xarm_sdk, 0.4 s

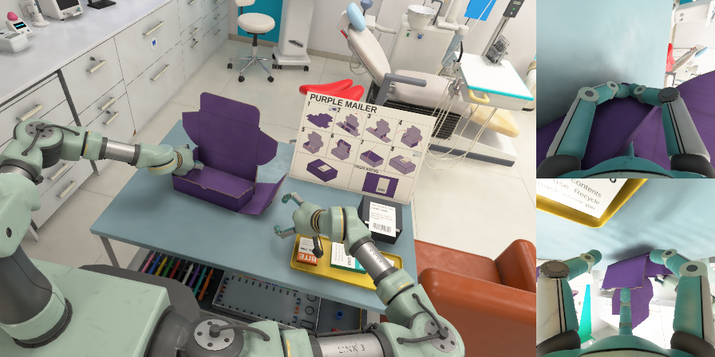R 514 -297 71, 54 51 -67, -25 86 45, 77, tips 0 -46 146, 40 23 147, -40 23 146. L 710 65 32, 76 -7 -64, 63 32 71, 5, tips 0 11 144, 6 1 140, -12 -7 143. Base. Camera -115 -286 809, 72 7 -69, 18 -98 9
right.set_servo_cartesian([513.7, -297.2, 71.3, 146.5, 36.3, 174.8])
right.set_gripper_position(459)
right.move_thumb(0.0, -46.3, 146.4)
right.move_index(40.4, 23.3, 146.7)
right.move_middle(-40.1, 22.9, 146.4)
left.set_servo_cartesian([709.7, 64.9, 31.8, 132.4, 17.0, 99.5])
left.set_gripper_position(28)
left.move_thumb(0.0, 11.1, 143.7)
left.move_index(5.7, 1.0, 139.7)
left.move_middle(-12.3, -6.9, 142.9)
base.move(0.0, 0.0, 0.0)

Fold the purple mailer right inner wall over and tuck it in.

right.set_servo_cartesian([524.4, -256.4, 57.7, 146.2, 36.1, 174.6])
right.set_gripper_position(455)
right.move_thumb(0.0, -45.4, 147.0)
right.move_index(40.2, 23.1, 146.7)
right.move_middle(-40.4, 23.1, 146.4)
left.set_servo_cartesian([708.5, 68.0, 8.0, 130.0, 18.4, 99.2])
left.set_gripper_position(73)
left.move_thumb(0.0, -9.8, 130.7)
left.move_index(-14.7, 8.6, 124.7)
left.move_middle(14.4, 8.2, 123.6)
